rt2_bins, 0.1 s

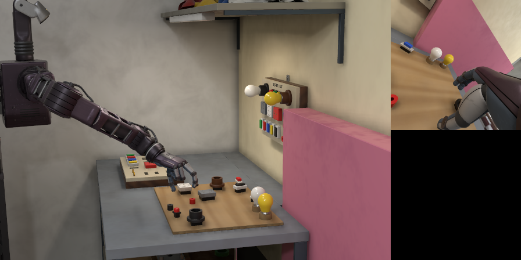R 427 -538 93, 23 -20 -95, 60 -74 30, 64, tips 13 1 105, 20 78 106, 5 77 105, -8 33 55, -18 33 50. Base. Camera -164 -2043 564, 38 91 -18, 92 -39 -2

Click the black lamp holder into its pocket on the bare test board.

0 125 111 126 129 131 112 52 128 128 128 128 128 128 128 128 128 128 128 128 128 128 128 128 128 128
